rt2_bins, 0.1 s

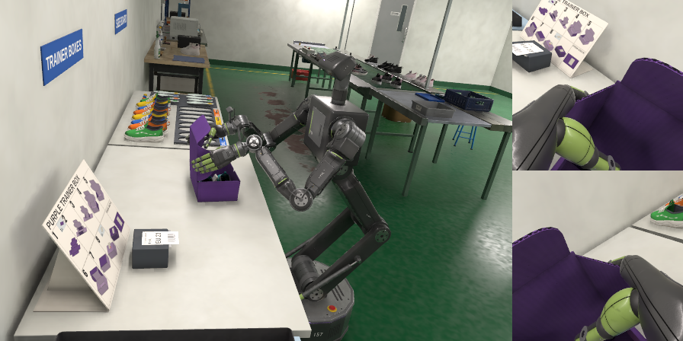R 607 -105 184, 64 56 -53, 66 -75 1, 96, tips 15 -8 124, 21 107 124, 4 101 126, -13 101 122, -28 99 105. L 602 94 182, 65 -55 -52, -64 -77 0, 93, tips 15 7 124, 21 -101 126, 4 -101 126, -13 -100 122, -28 -98 106. Base. Camera 781 1704 839, -23 -89 -39, -97 20 12

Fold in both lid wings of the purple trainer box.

0 128 131 128 128 128 126 0 128 128 128 128 130 127 128 128 128 128 128 128 128 128 128 128 126 128 129 129 129 0 128 128 128 128 128 128 128 128 128 128 128 128 128 128 128 128 128 128
